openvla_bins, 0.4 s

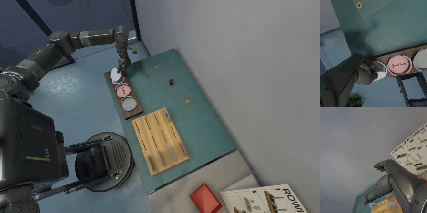R 39 265 337, 4 -86 50, 100 4 -2, 96, tips 15 -12 123, 21 106 124, 4 106 125, -13 107 122, -28 104 102. L -251 -216 896, -54 78 31, -39 9 -92, 0, tips 15 -40 124, 24 -52 125, 6 -53 125, -10 -42 56, -22 -42 51. Base. Camera 840, -1 -38 -92

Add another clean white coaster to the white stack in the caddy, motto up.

128 128 128 128 128 128 255 128 128 128 128 128 128 128 128 128 128 128 128 128 128 128 129 136 148 109 109 137 1 126 138 132 129 124 130 128 123 130 128 128 128 128 128 128 128 128 128
